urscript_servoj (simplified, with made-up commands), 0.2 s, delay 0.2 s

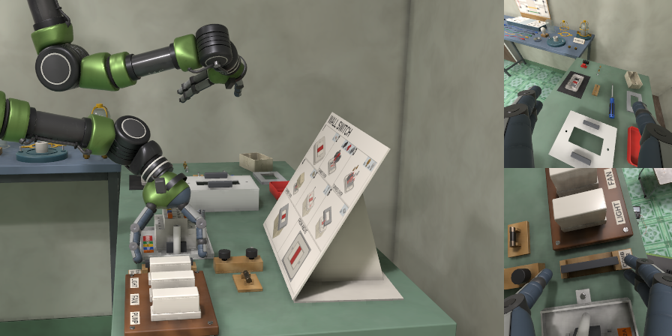R joints -39 7 69 131 50 37, 510 -36 36, 18 -42 -89, -96 -29 -6, 104, tips 0 -61 145, 12 60 146, -12 60 146. L joints 4 9 96 117 87 4, 463 439 282, -50 66 -55, 80 60 0, 126, tips 0 75 145, 12 -74 147, -12 -74 146. Torso joints 823. Base. Camera 887 -1170 468, -19 96 -22, 98 20 2
right: servoj([-0.6770, 0.1296, 1.2025, 2.2881, 0.8714, 0.6401])
right: rq_move(45)
right: set_thumb([0.000, -0.061, 0.145])
right: set_index([0.012, 0.060, 0.146])
right: set_middle([-0.012, 0.060, 0.146])
left: servoj([0.0615, 0.1632, 1.6784, 2.0469, 1.5099, 0.0727])
left: rq_move(0)
left: set_thumb([0.000, 0.075, 0.145])
left: set_index([0.012, -0.074, 0.147])
left: set_middle([-0.012, -0.074, 0.146])
set_torso([0.823])
set_base([0.000, 0.000, 0.0000])

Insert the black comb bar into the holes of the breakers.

right: servoj([-0.6786, 0.1344, 1.1690, 2.2654, 0.8499, 0.6703])
right: rq_move(44)
right: set_thumb([0.000, -0.062, 0.145])
left: set_thumb([0.000, 0.074, 0.146])
left: set_index([0.012, -0.074, 0.146])
left: set_middle([-0.012, -0.073, 0.147])
set_base([0.000, 0.000, -0.0002])
